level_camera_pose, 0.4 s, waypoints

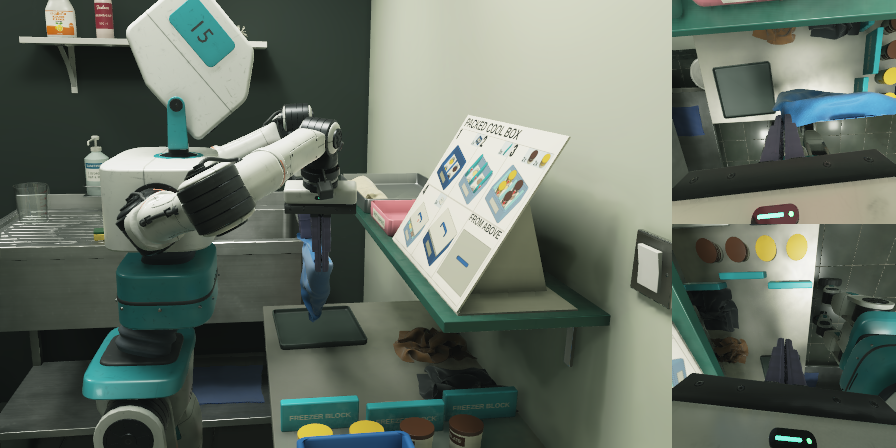R -22 363 1163, 2 97 25, -100 1 3, 2. L -65 363 1399, 7 100 2, 22 0 -98, 4. Base. Camera 673, 0 24 97, 100 -1 0
R495591541502597525400501503002 L484591600507600502522500402004 B500500500

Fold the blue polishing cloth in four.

R494591540502597525400501503000 L484591600507600501523500403006
